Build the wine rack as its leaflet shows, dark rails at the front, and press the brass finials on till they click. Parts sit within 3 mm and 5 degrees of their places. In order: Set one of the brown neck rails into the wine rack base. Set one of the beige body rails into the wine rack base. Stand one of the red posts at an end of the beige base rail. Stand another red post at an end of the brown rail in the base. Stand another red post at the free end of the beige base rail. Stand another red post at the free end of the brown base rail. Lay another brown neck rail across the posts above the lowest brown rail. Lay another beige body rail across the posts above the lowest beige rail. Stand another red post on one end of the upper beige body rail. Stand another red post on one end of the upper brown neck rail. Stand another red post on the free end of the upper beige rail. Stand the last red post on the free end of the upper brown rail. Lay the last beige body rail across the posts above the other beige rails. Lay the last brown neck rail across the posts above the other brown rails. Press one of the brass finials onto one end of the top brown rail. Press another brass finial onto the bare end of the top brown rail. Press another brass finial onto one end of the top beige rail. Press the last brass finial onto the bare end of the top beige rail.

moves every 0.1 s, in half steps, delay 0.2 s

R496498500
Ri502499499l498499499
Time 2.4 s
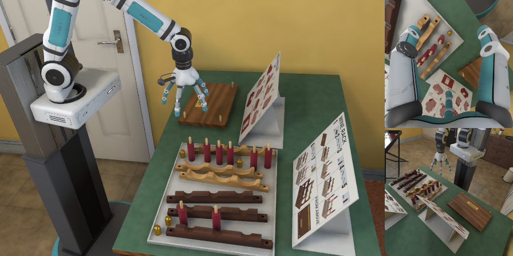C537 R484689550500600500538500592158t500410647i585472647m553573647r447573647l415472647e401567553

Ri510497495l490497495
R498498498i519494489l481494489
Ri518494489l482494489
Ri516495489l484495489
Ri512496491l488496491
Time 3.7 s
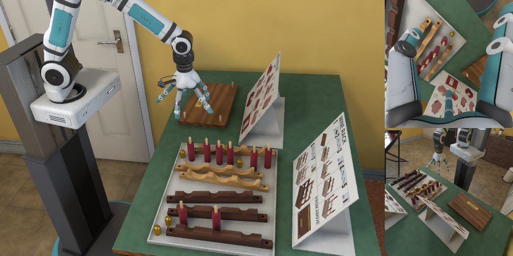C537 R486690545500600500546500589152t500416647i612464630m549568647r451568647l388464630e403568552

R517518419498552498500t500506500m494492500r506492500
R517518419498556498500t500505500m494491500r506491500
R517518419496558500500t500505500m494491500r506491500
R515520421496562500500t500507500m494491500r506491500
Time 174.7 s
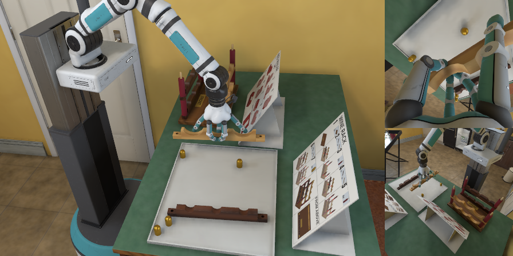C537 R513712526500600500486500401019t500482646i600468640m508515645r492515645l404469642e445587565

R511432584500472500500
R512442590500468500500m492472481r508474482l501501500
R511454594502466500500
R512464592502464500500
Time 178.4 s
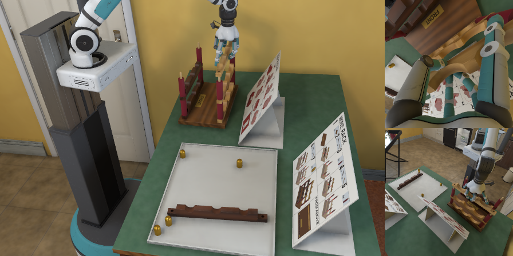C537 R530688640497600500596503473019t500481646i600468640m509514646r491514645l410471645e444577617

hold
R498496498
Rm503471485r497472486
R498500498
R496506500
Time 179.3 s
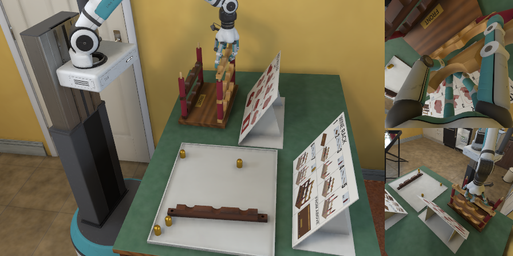C537 R530690640497600501596503473019t500481646i600468640m509514646r491514646l410471645e445578617

R498510498
R498504500
R496502500
hold
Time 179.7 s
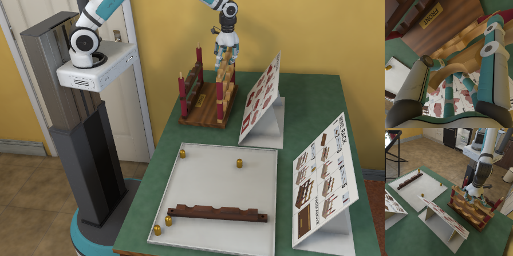C537 R530694640497600500596503473019t500481646i600468640m509514646r491514646l410471645e447580618

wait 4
Rt500520488m498486493r501486493
Rt500501500m500499500r500499500
Rt500499500m501500500r499500500
Rm501500500r499500500
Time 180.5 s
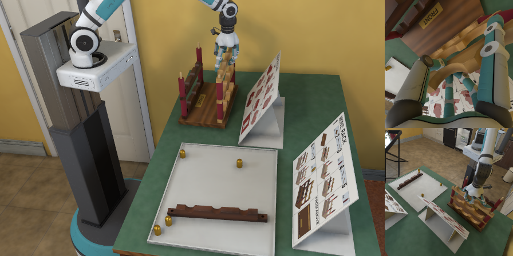C537 R530695640497600500596503473019t500480646i600468640m509514646r491514645l410471645e447580618

Rt500500499m502500500r498500500
Rt500500499m502501500r498501500
Rt500496499i501500499m504504500r496504500l498499499
Rt500493500i507498495m507507500r493507500l489496494
Rt500494500i510497492l487496492
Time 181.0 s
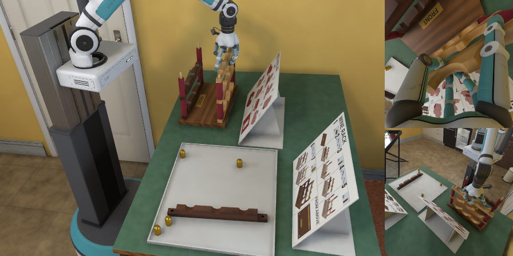C537 R530695640497600501596503473025t500477646i600468640m510516646r490516646l410471645e447580618

Rt500498501m503504501l487496492
R498488498t500501500i507498494r499501501l488496492
R498470498t500501500i504498496l491497493
R497442494i503499497l493498494
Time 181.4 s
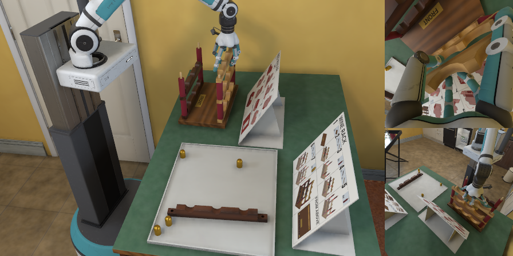C537 R530695640497600500596503473040t500472647i609465633m516522647r484523646l397467637e447580618

R496416485
R492410465500504500500
R489418438498508500500
R486444414498512502500
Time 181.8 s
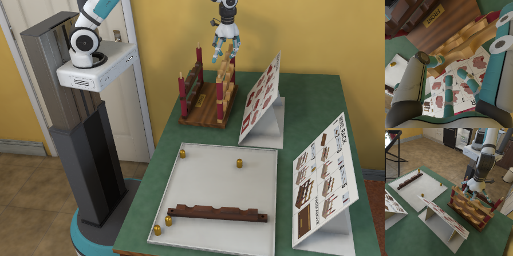C537 R530681638497600501596503472039t500472647i612464630m516523647r484522647l388464630e443575616

R483478399498516502500
R484508393498520500500
R484524393496522500500
R484534395496522500500
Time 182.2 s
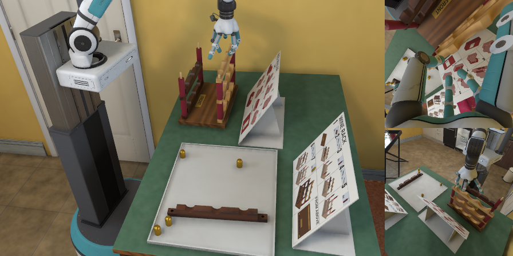C537 R528672619497600500593503463039t500472647i612464629m516523647r484522647l388464630e437569609

R484536395496524500500
R482536395494526499500
R482536395494526499500
R484536397494526497500
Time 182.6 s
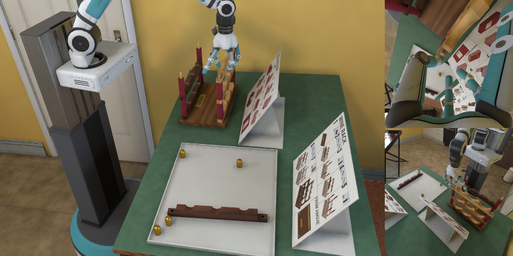C537 R525680596497600498585501447039t500472647i612464629m516523647r484522647l388464630e437568601

R484536395494526497500
R484534395494528497500
R484536395496530498500
R484536395494530497500
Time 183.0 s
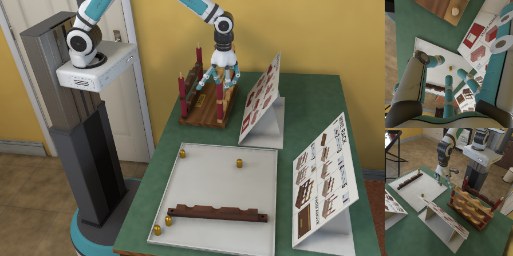C537 R522688574497600495572498431039t500472647i612464629m516523647r484522647l388464630e438570593

R484536395494528497500
R484536397494528497500
R484536397494530497500
R484536395494530497500
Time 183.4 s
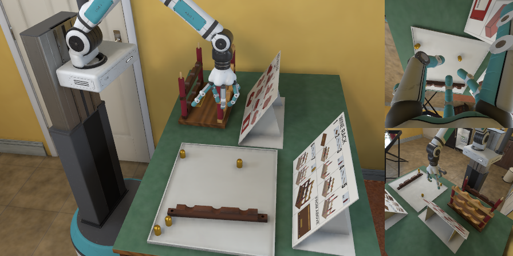C537 R519697551497600492555495417039t500472647i612464629m516523647r484522647l388464630e441574583

R482536395494528497500
R484536395494528495500
R484536397494528495500
R484536397494528495500
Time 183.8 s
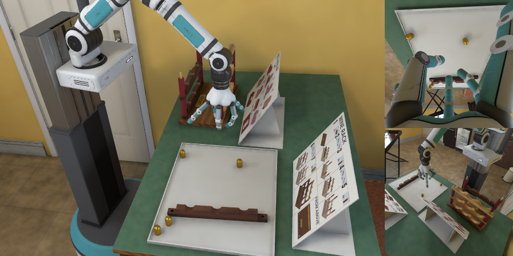C537 R516705529497599489536491407039t500472647i612464629m516523647r484522647l388464630e443581573

R484536397494526495500
R484536397494524495500
R484536395496524496500
R486536396496524496500
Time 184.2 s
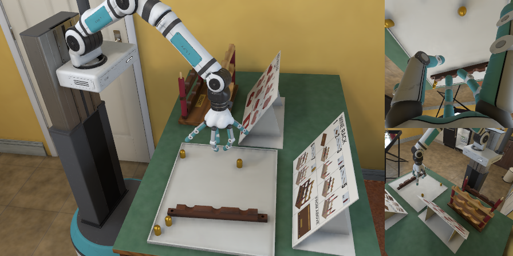C537 R513713506497599487516487402039t500472647i613464629m516523647r484522647l388464630e445590561

R484536397494522497500
R483538399494518497500
R485540400496518496500
R487548406496516496500
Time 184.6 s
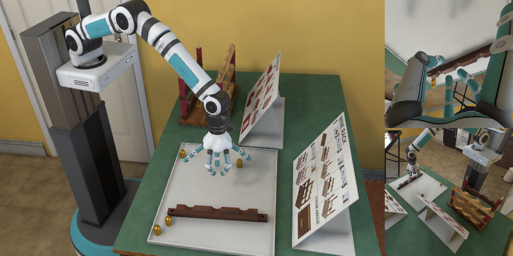C537 R510721484497599485499485401039t500472647i612464629m516523647r484522647l388464630e445603550

R487556416496512498500
R489558440498508498500
R494550467498504498500
R497532488
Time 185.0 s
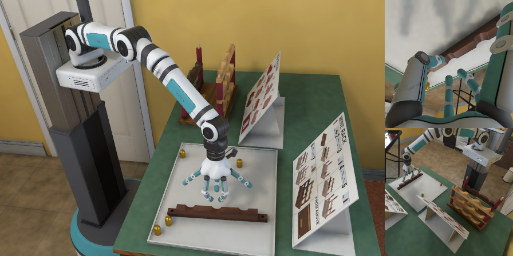C537 R507731466497599484488484402039t500472647i613464629m516523647r484522647l388464630e444622540

hold
hold
hold
R498498502
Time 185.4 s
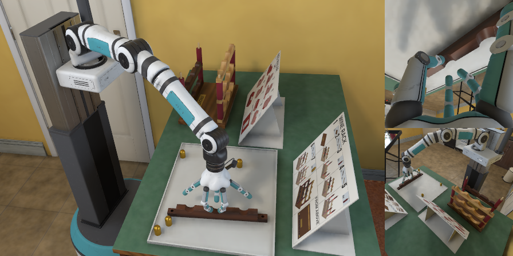C537 R507739461498599483486483402039t500472647i613464629m516523647r484522647l388464630e444632538

hold
hold
R498498504
hold
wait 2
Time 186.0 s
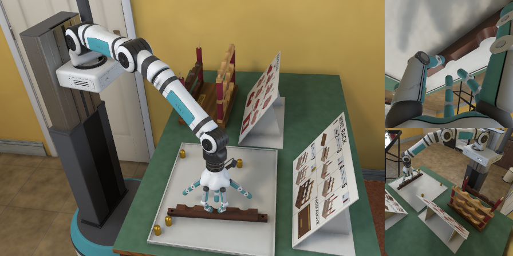C537 R507739461498599483486483402039t500472647i613464629m516523647r484522647l388464630e444632538

R500512502
R500528502
R500538502
R498538502
R498532504
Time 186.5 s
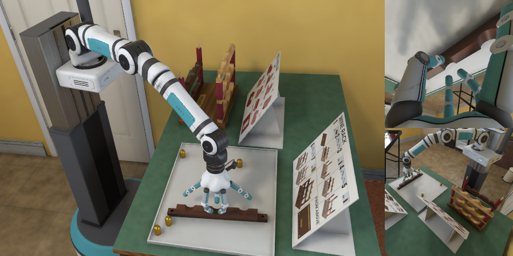C537 R507742461498599483486483402039t500472647i613464629m516523647r484522647l388464630e444635538

R498524502
R498512502
hold
hold
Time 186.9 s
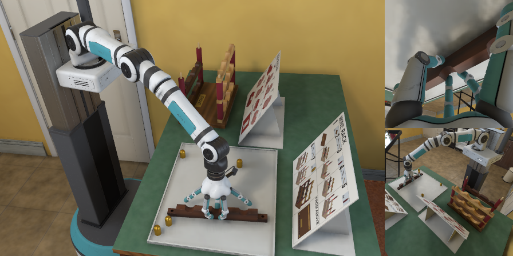C537 R507749461498599483486483402039t500472647i613464629m516523647r484522647l388464630e444642538

Rt500502500m499498500r501498500
Rt500505500m497495500r503495500
Rt500508500m495492500r505493500
Rt500510500m494491500r506491500
Rt500505500m496495500r504495500
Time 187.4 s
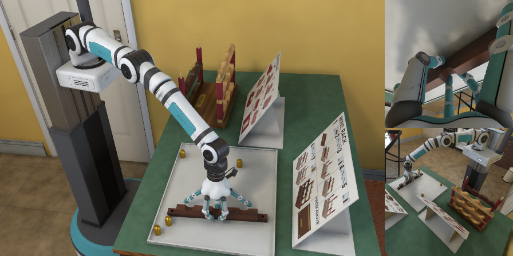C537 R507750461498599483486483402037t500473647i613464629m516522647r484521647l388464630e444642538

Rt500506497m496495497r504495497
Rt500519488i496501504m490485489r510486489l504501504
Rt500528480i494502505m485478482r515478482l506502505
Ri494502505m487479484r512480485
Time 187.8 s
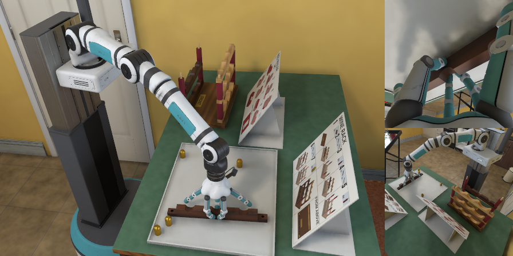C537 R507750462498599483486483402024t500479648i613464629m511516648r489516648l388464630e444642538

Rt500530478i494502505m489477483r511478484l506502505
Rt500532476i494502505m489475482r511475482l506502505
Rt500532475i494502505m489474481l506502504
Ri494502504r511474481l506502504
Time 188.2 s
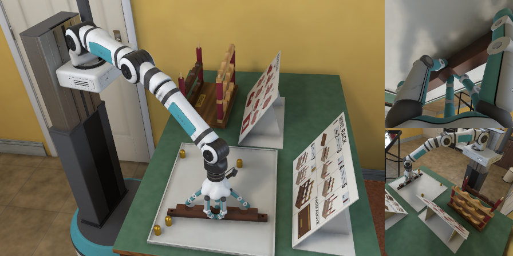C537 R507750461498599483486483402019t500481646i606466635m507515645r493515645l394466635e444642538

Rl506502504
Rm490474481r510474481l507502504
Ri496501502
R500494502i495501503m491473481r509473481
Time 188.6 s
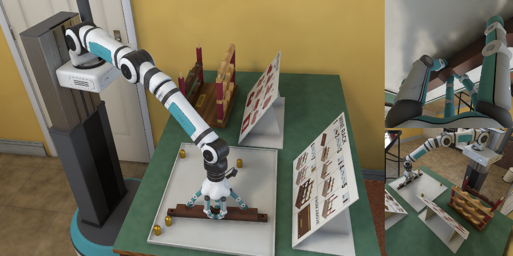C537 R507750461498599483486483402018t500481646i599468640m507515645r493515645l401468640e444642538

Ri495502503r509473482l503501502
hold
hold
R498478502t500533474i498500501m492473482r508474482l501500500
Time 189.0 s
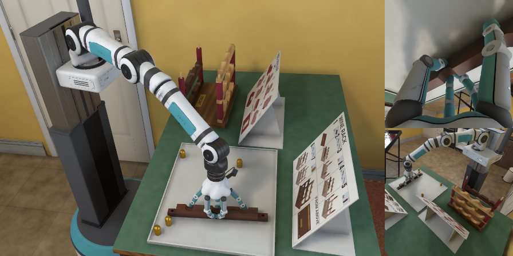C537 R507750461498599483486483402018t500481646i594469643m507514645r493514645l407470644e444642538

R498456504
R497428506m493473482r507474482
R497408510r506473483l501500500
R496392516500498502500
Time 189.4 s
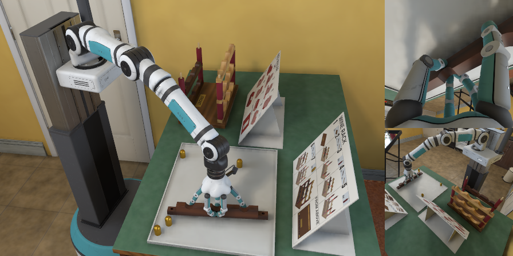C537 R507746461498599483486483402018t500481646i592470644m508514645r493514645l409471645e445638538

R495390526
R496394538500496500500m494474483r506474483l501500500
R495398548502494500500
R493404558502492502500
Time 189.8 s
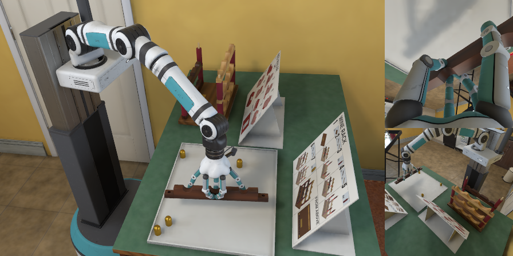C537 R507725465498598483488482402018t500481646i592470644m508514645r492514645l410471645e443617540

R492412568502490502500t500534473m495474483r505474483
R489422577502488502500
R490432587504486502500m496473484r504474484
R489442593504484502500
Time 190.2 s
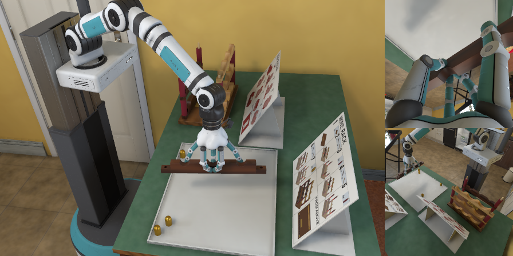C537 R506707475498598483492483402018t500481646i592470644m508514645r492514645l411471645e440596549

R489452599504482502500
R488462603504480502500m497473484r503473484
R488468605504478502500
R488472605504476502500
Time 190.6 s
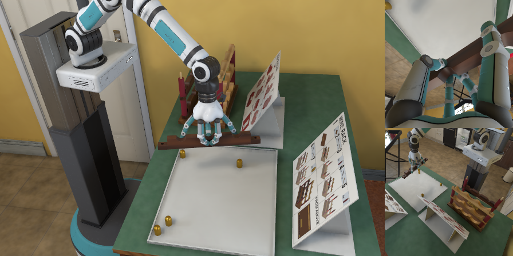C537 R503693496499599484505484401018t500481646i592470644m508513645r492514645l411471645e434579561

R488472605504474502500r502474485
R488472605504474502500
R488472605504474502500m498474485
R486474605506474503500
